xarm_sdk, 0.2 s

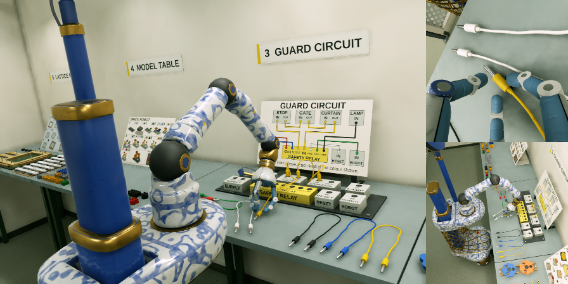R 432 -23 769, -62 -11 -78, 77 14 -62, 30, tips 0 -23 147, 20 12 147, -20 12 147. Base. Camera -553 -697 1322, 73 64 -24, 63 -77 -12
arm.set_servo_cartesian([431.5, -22.6, 769.4, -141.3, -0.1, 100.2])
arm.set_gripper_position(179)
arm.move_thumb(0.0, -22.8, 146.8)
arm.move_index(19.8, 11.8, 146.8)
arm.move_middle(-20.0, 11.5, 146.6)
base.move(0.0, 0.0, 0.0)

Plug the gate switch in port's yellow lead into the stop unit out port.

arm.set_servo_cartesian([429.5, -23.2, 759.0, -142.4, 0.1, 100.2])
arm.set_gripper_position(184)
arm.move_thumb(0.0, -22.5, 146.6)
arm.move_index(19.6, 11.5, 146.6)
arm.move_middle(-20.9, 11.8, 146.8)
